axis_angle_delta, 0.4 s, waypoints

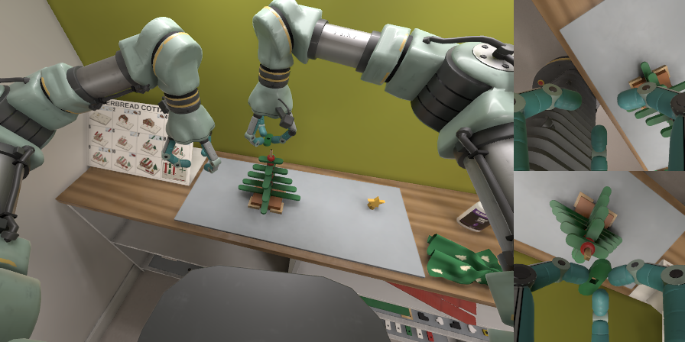R 525 32 240, 1 7 -100, 13 99 7, 22, tips 0 -21 132, 15 10 131, -14 10 131. L 447 180 220, 0 0 -100, 99 -11 0, 42, tips 0 29 132, 25 -14 132, -25 -15 132. Base. Camera 106 10 567, 69 7 -72, 11 -99 0

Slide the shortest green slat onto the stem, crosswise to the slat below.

right position: -0.3 -1.0 -1.7; rotation: -0.02 -1.00 -0.09 5.3; gripper: 0.6; thumb: 0.0 0.6 -0.3; index: -0.1 -0.6 -0.2; middle: -0.1 -0.4 -0.1
left position: 0.0 0.0 0.0; gripper: 4.1; thumb: 0.0 0.1 0.0; index: 0.0 0.0 0.0; middle: 0.1 0.0 0.0
base: 0.0 0.0 0.0
